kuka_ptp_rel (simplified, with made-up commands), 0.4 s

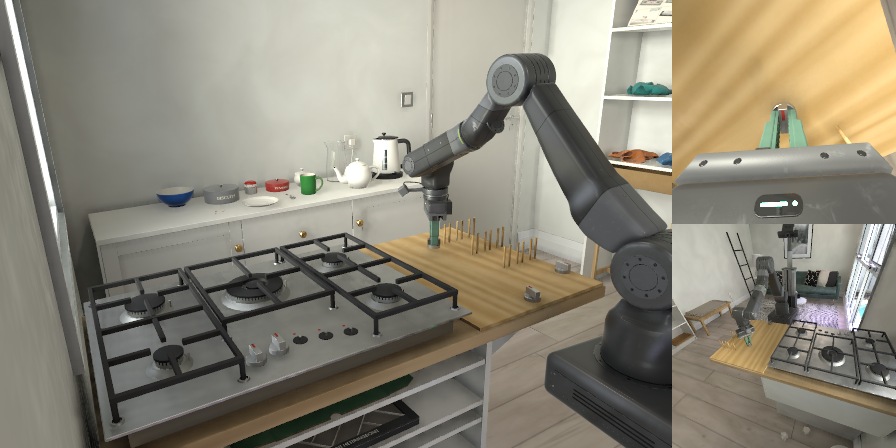R joints -10 51 66 0 63 -54, 667 39 53, 0 0 -100, 90 -44 0, 11. Torso joints 459. Base. Camera -428 799 519, 88 -37 -30, -40 -92 -4

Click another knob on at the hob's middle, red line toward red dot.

PTP_REL {A1 -4.43, A2 -7.03, A3 1.64, A4 -0.06, A5 5.31, A6 9.34}
GRIP(0.0)
